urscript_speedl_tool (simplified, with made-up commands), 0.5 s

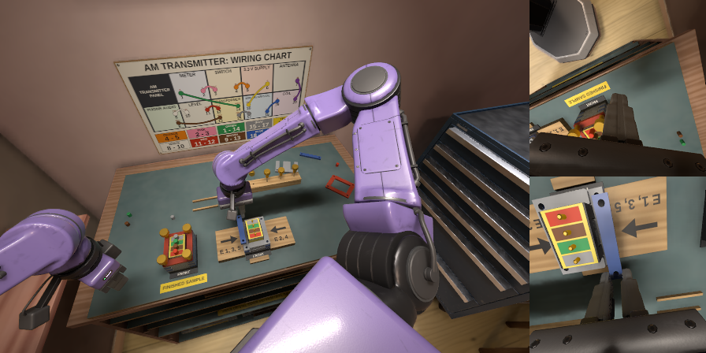R -85 577 361, 0 100 0, -97 0 -24, 15. L -324 501 137, 0 100 0, -92 0 38, 0. Base. Head -43 48. Camera 663, 0 74 67, 100 0 0

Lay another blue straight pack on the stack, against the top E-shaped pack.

right: speedl(in_tool([0.000, -0.003, 0.013, 0.00, 0.00, 0.00]), a=5)
right: rq_move(255)
left: speedl(in_tool([0.000, 0.000, 0.000, 0.00, 0.00, 0.00]), a=5)
left: rq_move(255)
set_base([0.000, 0.000, 0.000])
set_head([0.00, 0.00])
